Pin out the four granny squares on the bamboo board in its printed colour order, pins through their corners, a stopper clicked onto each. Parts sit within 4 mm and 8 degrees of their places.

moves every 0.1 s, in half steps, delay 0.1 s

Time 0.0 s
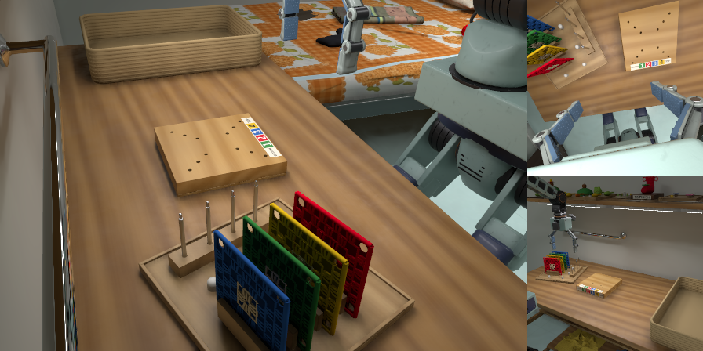C535 R520555406500600500455500589138e594449437

hold
R497504485497498503500
R493512459494496509500
R489520432490494516500
R486526411487492522500
R486528402484492523500
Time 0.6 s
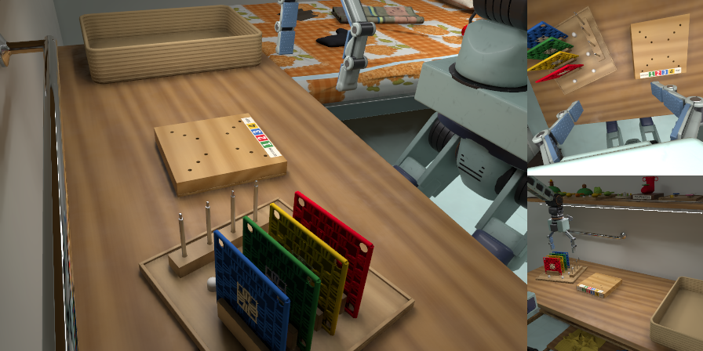C535 R518559393490599493451501587138e593449436

R485530396484490523500
R483530397484490523500
R483532396484492523500
R483530396484492523500
R483530396482490523500
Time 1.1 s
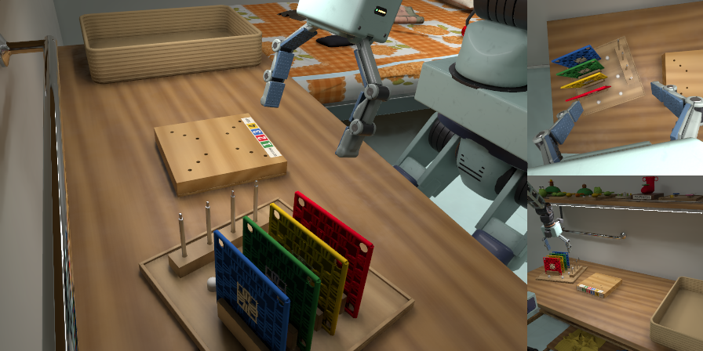C535 R513567365471593479444501583138e587451427

R483530397482492523500
R485530398484492523500
R488526409487492520500
R490520430490494516500
R491510457491496510500
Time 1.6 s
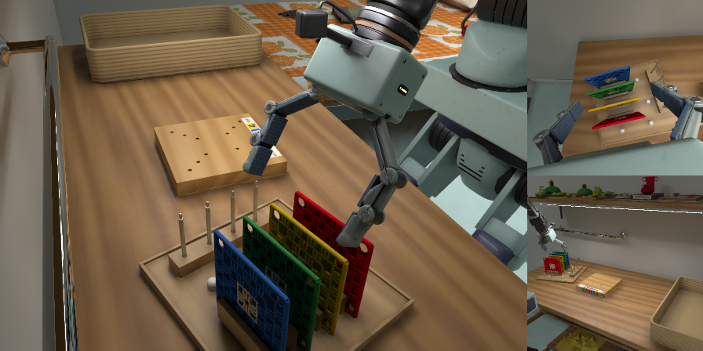C535 R510575340457583466438500578138e584457411

R496504481
hold
hold
hold
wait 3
R498520501
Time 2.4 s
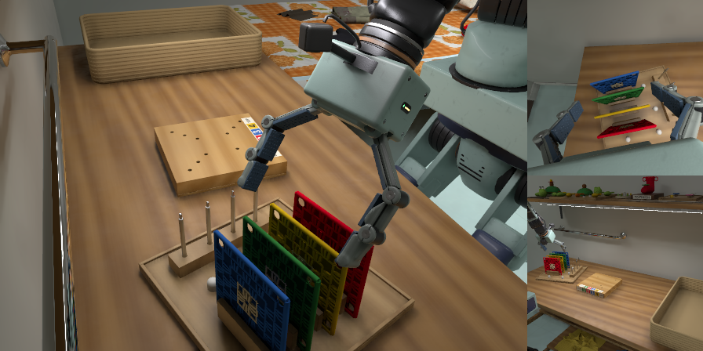C535 R509575338455582464437500578138e585458409

R493540503
R494546501
R498540500
R502524500
hold
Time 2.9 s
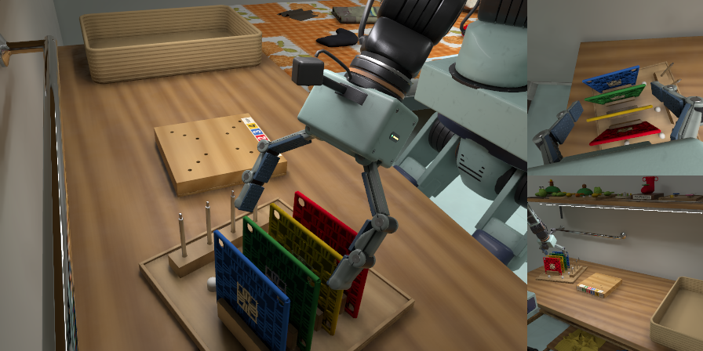C535 R508584338455582464437500578138e583461403

hold
hold
R498500500501500502478
hold
R500500500500500500500
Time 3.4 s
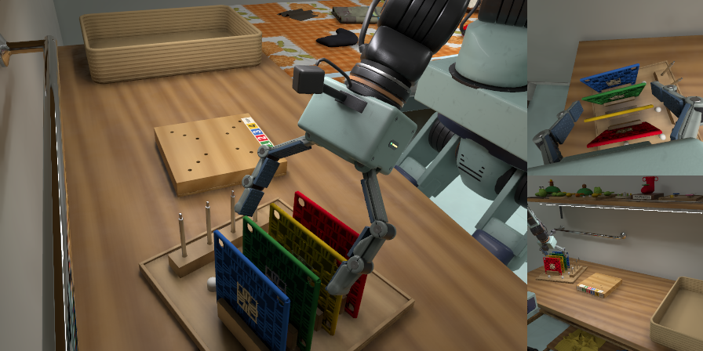C535 R508585338455582464437499578131e584462401

R500498502
hold
hold
R500496500
R500474500500500500490
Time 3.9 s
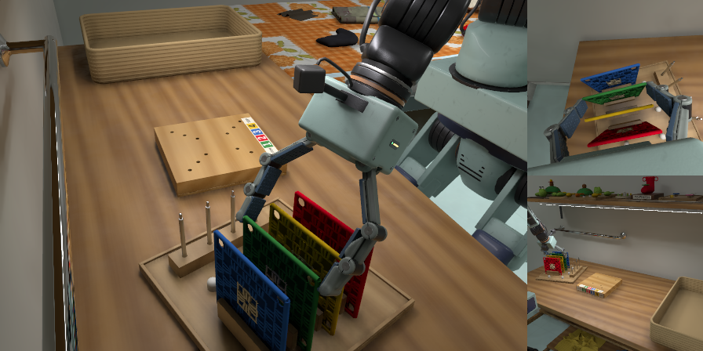C535 R508585338455582464437499578123e583462401

R498446501498502500500
R490426516495508497500
R478418532490514491500
R468418548482520488500
R462424557478524487500
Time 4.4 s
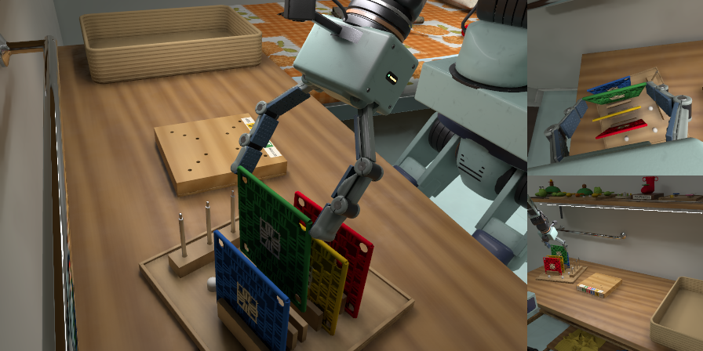C535 R504566345455581462446509584122e584454420

R460432565477526484500
R461442571477526482500
R463460580480524479500
R468480585485524476500
R475506593487522475500
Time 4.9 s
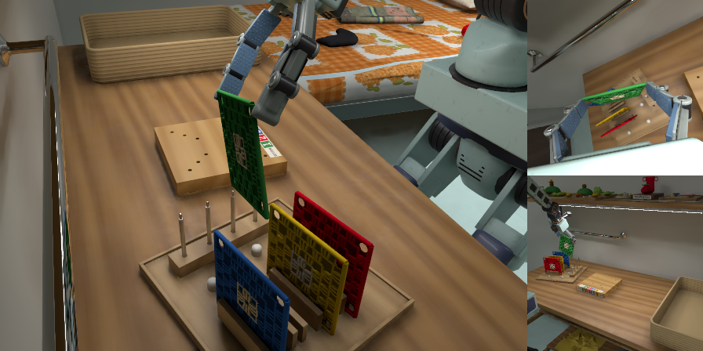C535 R495553362459581457468531589122e585451434

R479524600490522471500
R480534602491520467500
R482538596493518468500
R483538591493520468500
R485538585493520468500
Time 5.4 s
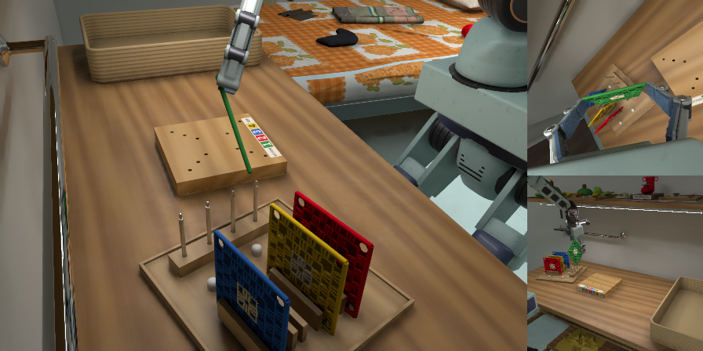C535 R490560388475586456496545589122e579452442

R485538581493520468500
R485536574493518470500
R486536571493518470500
R487536567493520470500
R488534561493520470500
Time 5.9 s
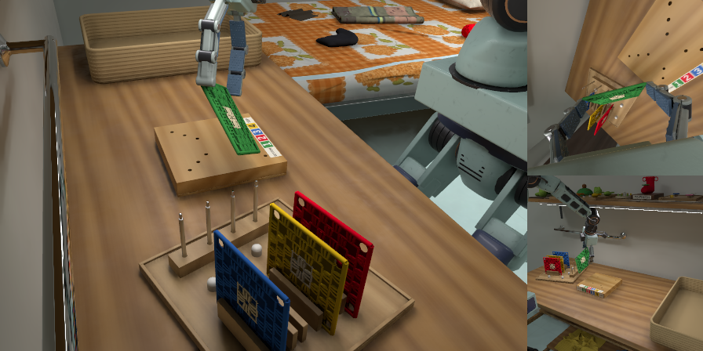C535 R486571411494587452530548583122e562460450

R488534559493520468500
R487534555493518468500
R486534550493518470500
R487534546491520469500
R488534542491520469500
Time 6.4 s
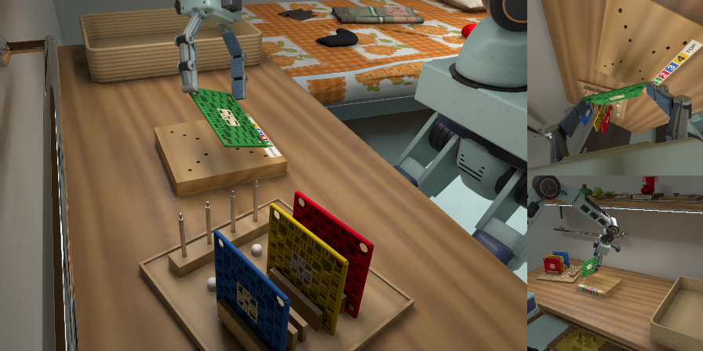C535 R483579424510583446555541573122e549469455

R489534540493518470500
R489534539493518470500
R488534534491520469500
R488532532491520469500
R489532528493518470500
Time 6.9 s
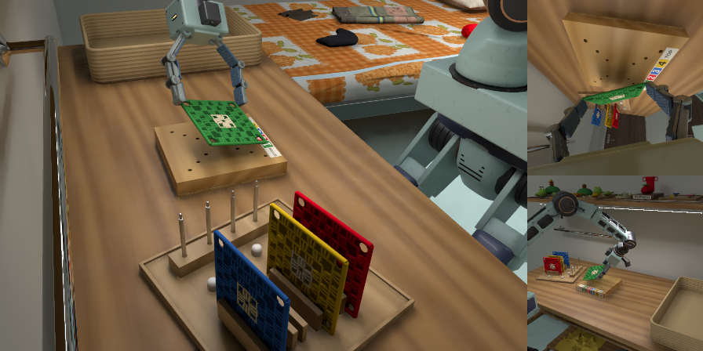C535 R479589435524572435579524556122e534490465

R490532526493518470500
R490532524491520469500
R489530520492520472500
R492526517493516478500
R493520513494512482500
